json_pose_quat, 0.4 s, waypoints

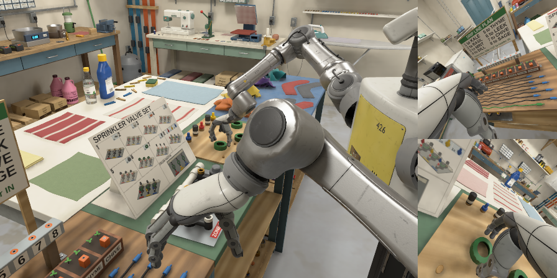R 455 -590 883, 0 0 -100, 72 -70 0, 67, tips 12 9 134, 26 93 136, 7 92 136, -11 43 71. L 560 333 1179, 0 0 -100, -100 0 0, 104, tips 9 10 133, 25 -112 135, 7 -113 135, -11 -113 131. Base. Camera 560 716 1567, -4 -89 -46, -100 4 1
{"right": {"position": [0.455, -0.590, 0.883], "rotation": [0.001, 0.922, 0.388, 0.001], "gripper": 0.067, "thumb": [0.012, 0.009, 0.134], "index": [0.026, 0.093, 0.136], "middle": [0.007, 0.092, 0.136], "ring": [-0.011, 0.043, 0.071]}, "left": {"position": [0.560, 0.333, 1.179], "rotation": [0.000, 0.707, -0.707, -0.001], "gripper": 0.104, "thumb": [0.009, 0.010, 0.133], "index": [0.025, -0.112, 0.135], "middle": [0.007, -0.113, 0.135], "ring": [-0.011, -0.113, 0.131]}, "base": [0.000, 0.000, 0.000]}

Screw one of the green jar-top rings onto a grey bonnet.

{"right": {"position": [0.455, -0.590, 0.869], "rotation": [0.004, 0.920, 0.392, 0.002], "thumb": [0.012, 0.011, 0.134]}, "base": [0.000, 0.001, 0.000]}
